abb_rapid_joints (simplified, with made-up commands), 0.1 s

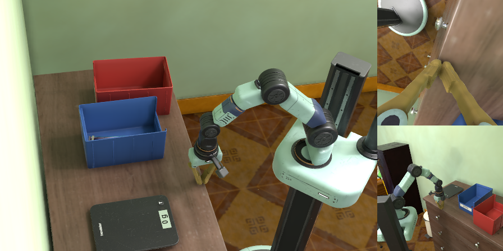R joints 54 37 104 0 38 -103, 243 -247 964, 1 -1 -100, 75 -66 1, 0. Torso joints 810. Camera 1314 228 2385, -62 -31 -72, -51 85 7
MoveAbsJ [53.6,37.4,103.8,0.3,38.3,-102.6], v10, fine, tool0;
g_MoveTo 0.0;
Set_torso [810.4];

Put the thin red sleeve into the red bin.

MoveAbsJ [53.4,36.6,103.8,-0.1,39.6,-100.1], v40, fine, tool0;
g_MoveTo 0.1;
